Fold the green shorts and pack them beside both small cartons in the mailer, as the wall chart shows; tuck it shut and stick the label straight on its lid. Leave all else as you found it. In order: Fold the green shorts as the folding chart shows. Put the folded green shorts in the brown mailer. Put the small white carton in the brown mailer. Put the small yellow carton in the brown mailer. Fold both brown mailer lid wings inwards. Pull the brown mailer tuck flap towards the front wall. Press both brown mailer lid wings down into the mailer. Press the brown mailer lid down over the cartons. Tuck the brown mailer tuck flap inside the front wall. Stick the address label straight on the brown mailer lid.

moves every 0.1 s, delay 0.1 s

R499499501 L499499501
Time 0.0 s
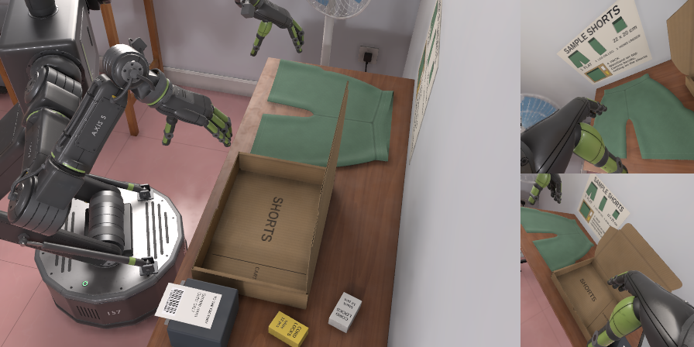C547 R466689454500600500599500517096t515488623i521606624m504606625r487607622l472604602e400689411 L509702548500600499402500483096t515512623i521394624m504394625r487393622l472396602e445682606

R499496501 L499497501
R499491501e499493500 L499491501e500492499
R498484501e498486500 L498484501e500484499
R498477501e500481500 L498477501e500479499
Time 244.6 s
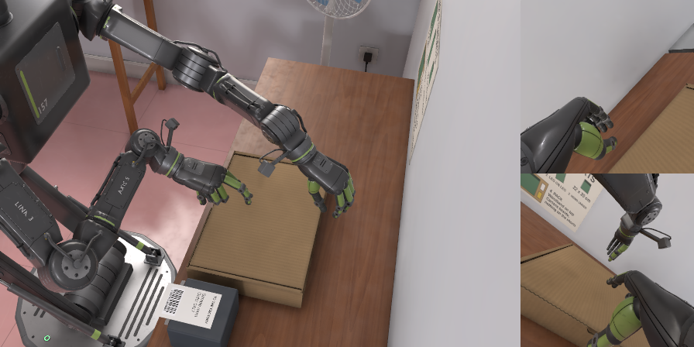C547 R478739455537592490589461477096t515488623i524604625m506606625r490540566l479538561e408716395 L536733443515598491414518548015t515468624i521438626m504438626r487437622l472435609e460695519

R491492494499500495500 L498495507501503501500
R490492492499500494500t500504501m501500500 L498494508501503501500
R488492490498500494500t500509502i500501500m500499500r500500499l500500499 L498494509501504501500
R488491489498500493500t500503501i500500499m499500500r500499500 L497494510500504502500r500501500l500501500
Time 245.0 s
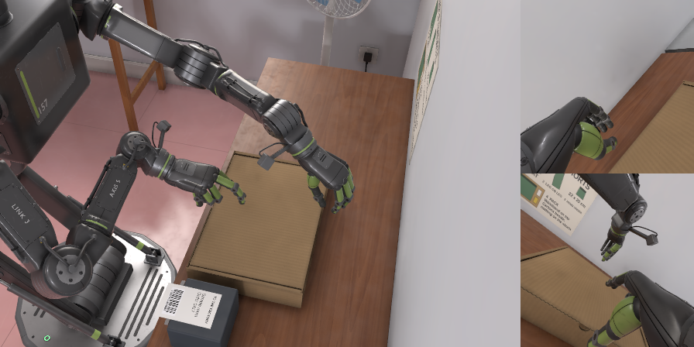C547 R475736452545589489586454478095t515492624i523600626m507605625r490541566l479539560e405715390 L536731446513599492416516552015t515468624i521438626m504438626r487437622l472435609e461695523

R487491488498500492500t500509502i500499500m500494500r500500499 L497494511500504502500
R485492486498500492500t500499499i500501499m500498500r500500501 L497494512501505502500
R484492484497500491500t500501499i500498500m500495500e485495483 L497493514502506502500
R484493483497501490500t500499499i500496500m500495500e484494482 L497493514501506501500t500499500i500501500m500501500
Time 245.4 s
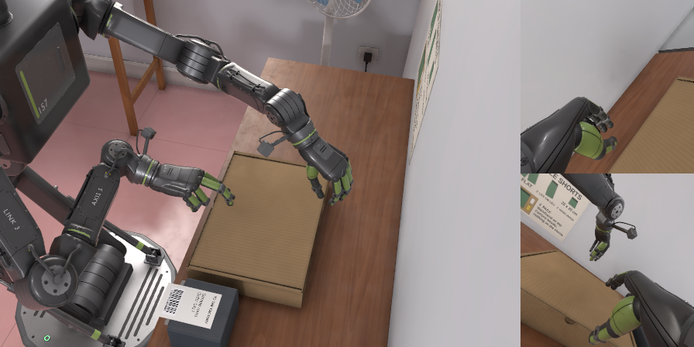C547 R470733447554583487581445479086t515498626i523600626m506601625r490540565l478539559e400715385 L535730450511599492419513558015t515468624i521438626m504438626r487438622l472436609e461694526

R483494481497501490500t500502500i500496500e481495481 L497494515501506501500
R482495480497500489500t500504500i500497500m500495500e478495480 L496495516501506502500
R482497479497500488500i500497500m500495500e476493480 L496494517501507502500
R481499477497500488500t500503500i500496500m500495500 L496495518502507502500i500501500m500501500r500501500l500501500
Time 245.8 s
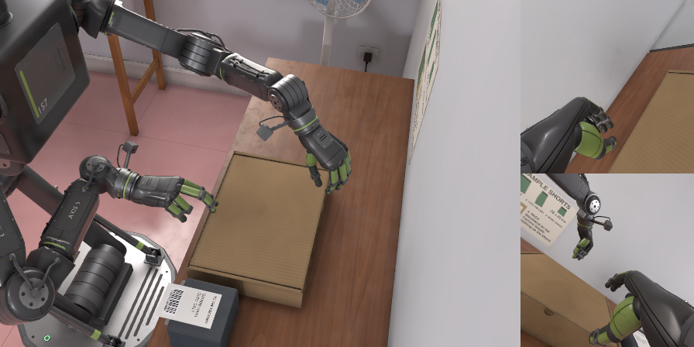C547 R462729437568571483569430482080t515500625i523595626m506595625r490540566l478539559e389711375 L533727458507599493426510566014t515467624i521439626m504439626r487438622l472436609e462693534

R480501474497500488500t500503500m500495500 L496496518502507502500
R479504472497500487500t500504500i500497500m500495500 L496497519502508502500
R477506468496501486500i500497500m500495500e472486482 L495498519502508502500
R476509466496500486500t500504500i500491500m500495500e475485484 L495499519502508501500t500499500
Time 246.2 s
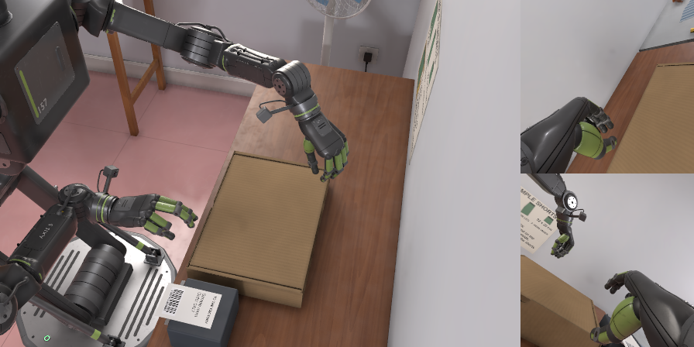C547 R454730425581556480554417486070t515504625i523591626m506588625r490540566l478539559e376706366 L532726466504600496434506575013t515467624i521440626m504440626r487439622l472437609e462693540

R477511465496500486500t500503500i500497500m500495500e477487487 L496499520502508501500
R479511467496501486500t500509500i500496500m500495500e481491492 L496499520501508502500
R481511470497500487500t500503500i500496500m500495500e486494496 L496499521501509502500
R485511475497500489500t500509500i500491500m500495500e491498498 L495500521502509501500l500501500
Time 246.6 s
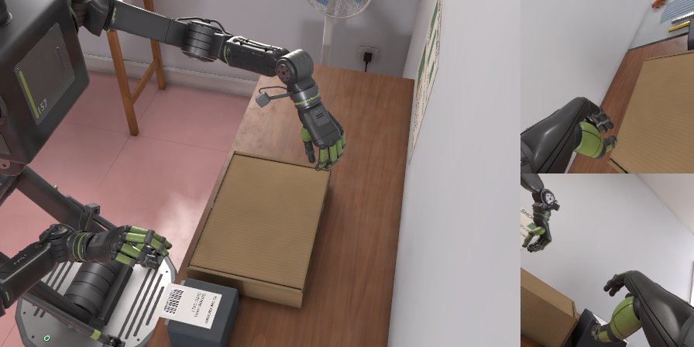C547 R444734409590536477535407491058t515510625i523585626m506582625r490540566l478539559e367701361 L530726474502600498444503583012t515467624i521440626m504440626r487439622l472437609e462692546

R490509481497501490500t500503500i500496500m500496500e496502501 L495500520502508501500
R494508485498501492500t500503500i500495500m500495500e500504503 L496500519502508501500
R497507489498501493500t500503500i500496500 L496500519501507501500
R499506491498500494500t500504500i500495500m500496500 L495500519501507501500
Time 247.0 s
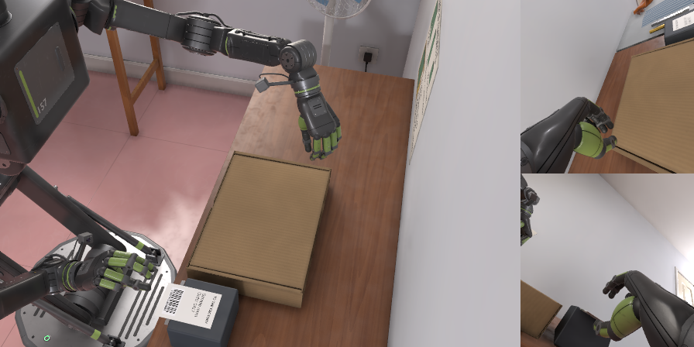C547 R441738401594523476522403494048t515514625i523578626m506577625r490540566l478539559e366702362 L528726482501600501453500589012t515467624i521440626m504440626r487439622l472438609e461692550

R500505492499500495500t500504500 L495500517502507501500
R501505493499501495500t500505500i500496500m500497500 L496501516502507501500t500499500i500501500m500501500r500501500
R503504495499501496500t500502499i500498499 L497501515501506501500
R504503496499500497500t500509498i500494499m500495499r500500498l501500499 L496501514501505501500
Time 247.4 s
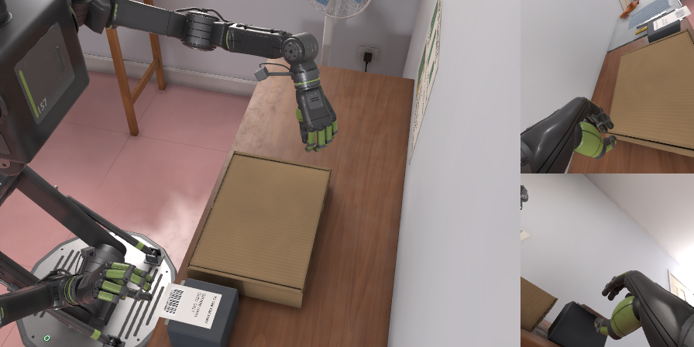C547 R441740397596514475514401496039t515519625i523573626m506573625r490540566l478539559e367704363 L527727489500600503463497593011t515466624i521440626m504440626r487439622l472438609e460691554

R504502496499500497500t500502500i500498500m500499500r500500499l501500500 L496501513501505500500
R503502497t500508499i500496500m500496499r500500498l500500499 L497501511501505500500
R503502499500500499500t500499500i500501500m501500500r500500501l500500501 L497501509501504501500
R503501500500500499500t500507499i500496499m500496499r500500499l500500499 L498500507
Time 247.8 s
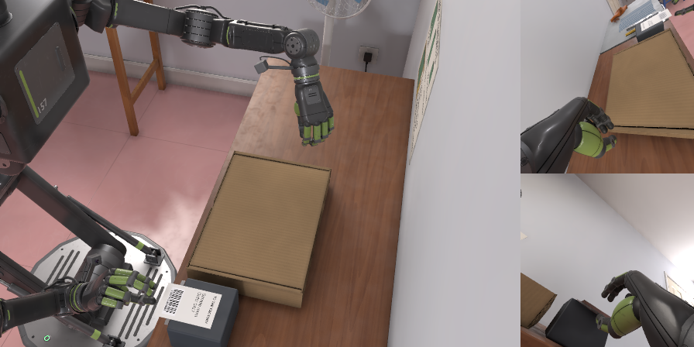C547 R443742395596510475509400497027t515526624i523568625m506569625r490540565l479539558e369706365 L525728495499600505472495596010t516466624i521441626m504441626r487440622l472438609e460691557

R501500500t500498501i500501500m500501501r500500501l500500501 L499500504500501500500
hold
hold
R501499500t500499500i501500500m500499500
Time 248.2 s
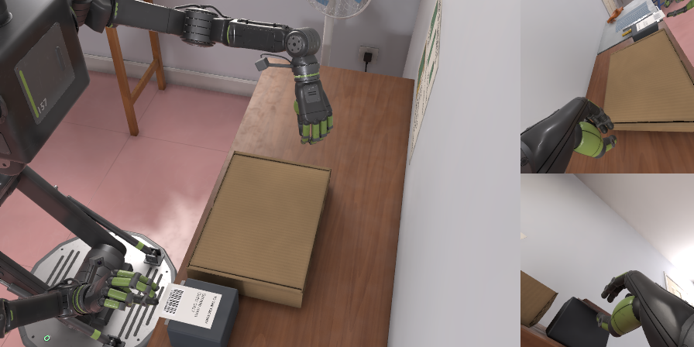C547 R444742395597509475508400497027t515526624i523568625m506569625r490540566l478539559e369707365 L525729497499600505473495596010t516466624i521441626m504441626r487440622l472438609e460691557

R504499499t500503500i500497500m500497500
R507499498499500499500t500505499i500499500m500497499
R509499498t500504500i500497500m500496500
R509499498500500499500t500501500i500499500m500499500
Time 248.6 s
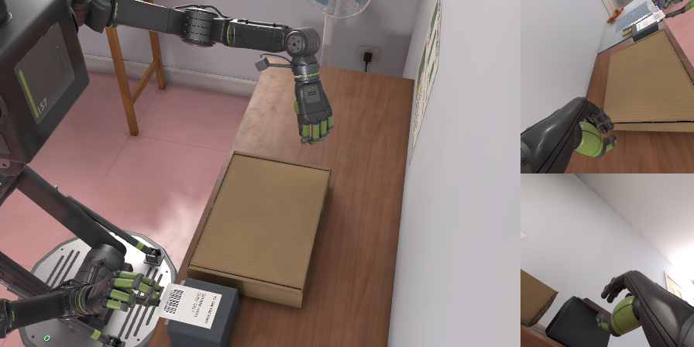C547 R446742395597508475508400498024t515527624i524567625m506567625r490540566l478539559e370707366 L525729497499600505473495596010t516466624i521441626m504441626r487440622l472438609e460691557

R509499498t500505499i500497499m500497499r500500498l501500499
R507499499t500499500i500501500m500499500r499500500l501500500
R505499499t500504499i500499500m500497499r500500499
Rt500501501i500498501m500498501r500500501l500500501
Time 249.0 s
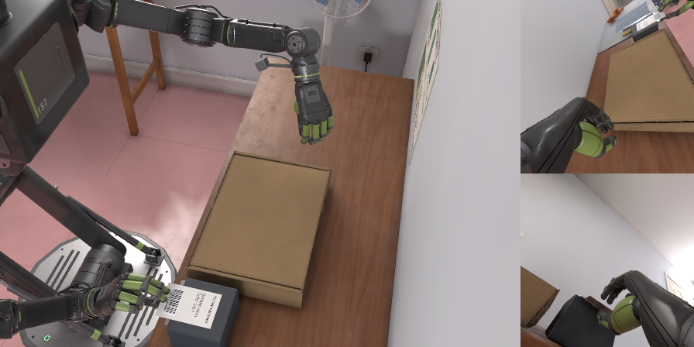C547 R450742394597507475507400498018t515531624i524565625m506564625r490540565l479539559e371708366 L525729497499600505473495596010t516466624i521441626m504441626r487440622l472438609e460691557

hold
Rt499500500i500499500m500499500
Rt500507498i500496499m500496498r500500498l500500498
Rt500504500i500495500m500495500r500500501l501500500
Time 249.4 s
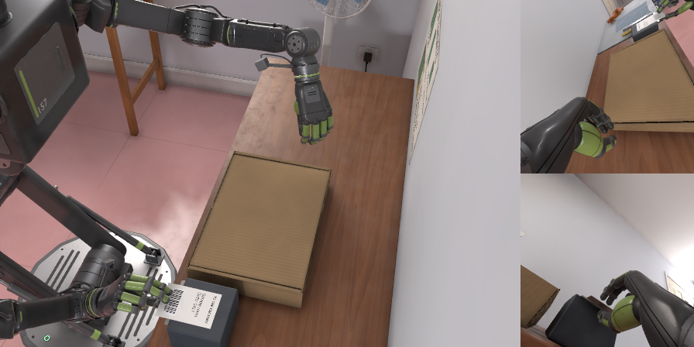C547 R451742394597508475507400498015t515532624i524563625m506561625r490540566l479539560e372708366 L525728497499600505473495596010t516466624i521441626m504441626r487440622l472438609e460691557

Rr500500501l500500501
Rt500501501i500496500m500497501r500500501l500500501
Rt500503500i500495500m500495500
Rt500504500i500495500m500495500
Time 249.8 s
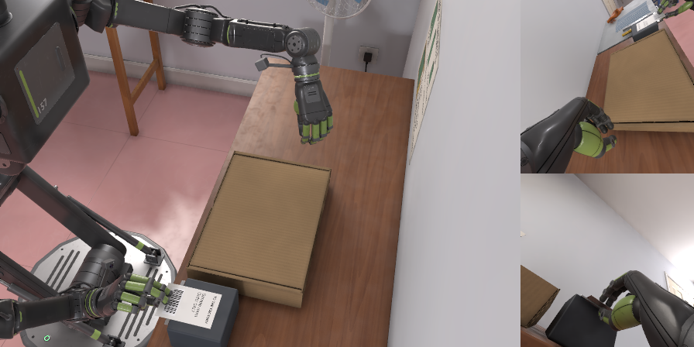C547 R451742394597508475507400498005t515537624i524557625m506556625r490540566l478539560e372708366 L525729497499600505473495596010t516466624i521441626m504441626r487440622l472438609e460691557

Rt500504500i500495500m500495500
Rt500504501i500495500m500499500
Rt500502500i500499500m500498499
Rt500505498i499498499m500496498r500500499l500500499
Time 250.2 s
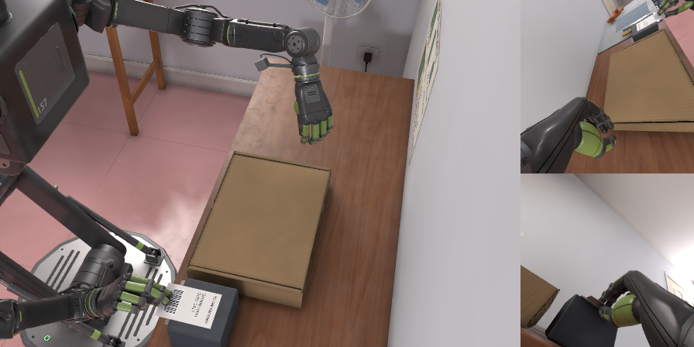C547 R450742394597507475507400498000t515540625i524553626m506553626r490540566l478539560e372707366 L525728497499600505473495596010t516466624i521441626m504441626r487440622l472438609e460691557

Rt501510496i498496498m499493497r500500497l501500497
Rt501512495i498494497m499492496
Rm499493496r500500497l501501497
R499497501t501512495i499493497m499492496r500500497l501501497
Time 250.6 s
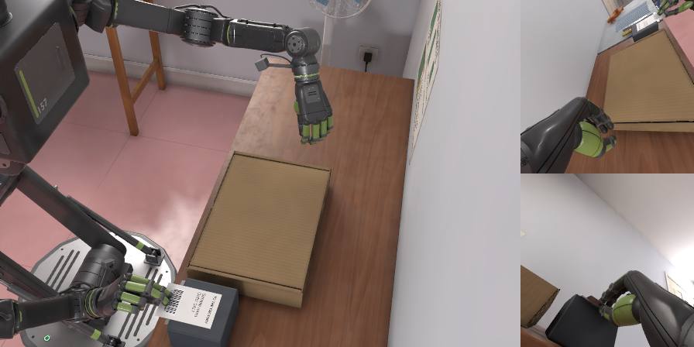C547 R451742394597508475507400498000t515541624i523552625m506552626r490540563l479539557e372708366 L525729497499600505473495596010t516466624i521441626m504441626r487440622l472438609e460691557

R498496501i499493498r500500497
R497494501r500500497l500500498
R496493501
R495492502t502513496m500493497r500501497l500500498
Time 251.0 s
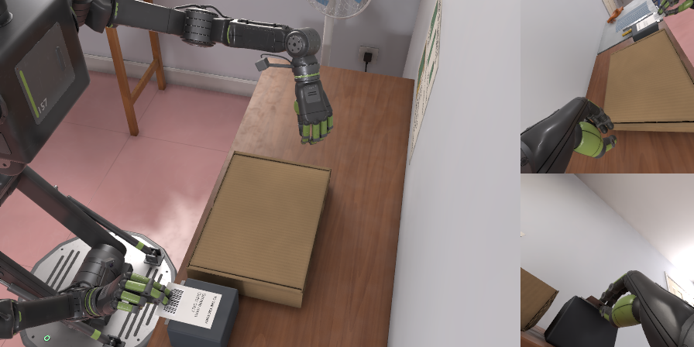C547 R451741394597508475507400498000t515540624i524551625m505551625r490540560l479540554e371706365 L525729497499600505473495596010t516466624i521441626m504441626r487440622l472438609e460691557

R494492502 L498498501
R496492501500500499500
R497492501r500501498l500501499
R498493501
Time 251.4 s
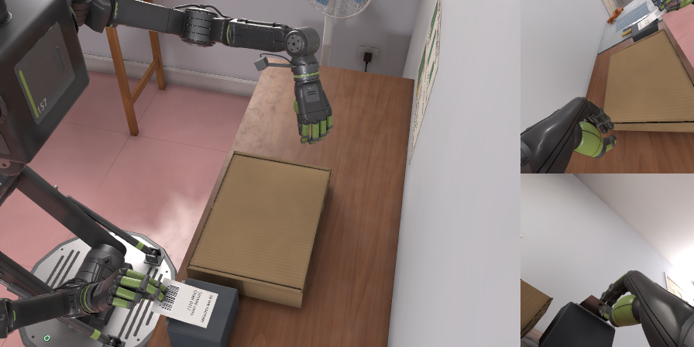C547 R449738394597507475507400498000t515541624i524552626m506551626r490541558l479540552e370705364 L525728497499600505473495596010t516466624i521441626m504441626r487440622l472438609e459691558

R498495501
Rt501513495r499502499l500501499
hold
hold
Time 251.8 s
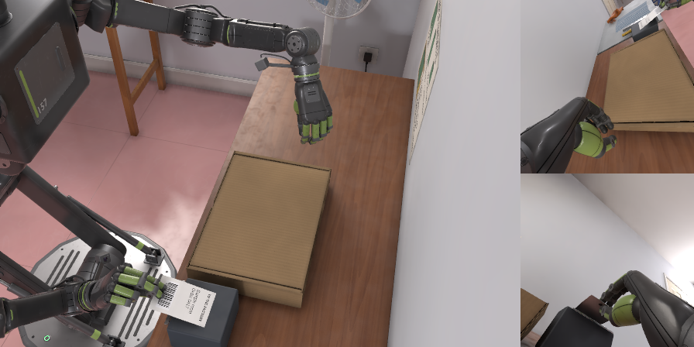C547 R448736394597507475507400498000t515541624i524552626m506551626r490543556l478542551e369704364 L525728497499600505473495596010t516466624i521441626m504441626r487440622l472438609e459691557

R500497501
R500494501
R500492500500500501500
R500491500
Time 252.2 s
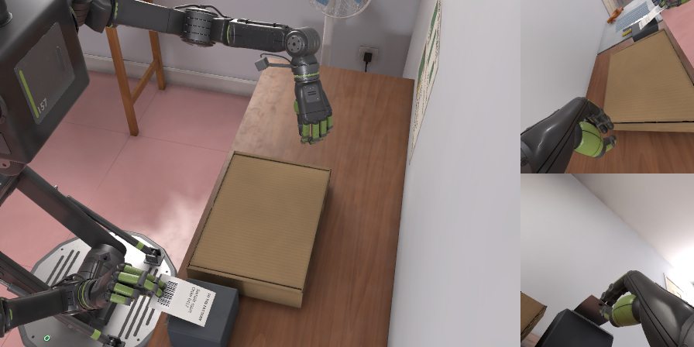C547 R448735394597508475507400498000t515541624i524552626m506551626r490543556l478542551e369703363 L525728497499600505473495596010t516466624i521441626m504441626r487440622l472438609e459691557

R501490501
R502490501500500501500
R502490501
R503490501500500501500
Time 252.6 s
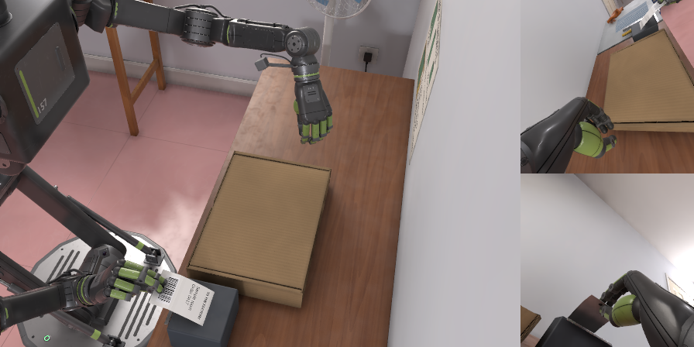C547 R449731394596509475509400498000t515541624i524552626m506551626r490543556l478542551e368701361 L525728497499600505473495596010t516466624i521441626m504441626r487440622l472438609e459691557

R504490502500500502500
R505491503501500502500
R506493505501500502500
R508494508500500502500
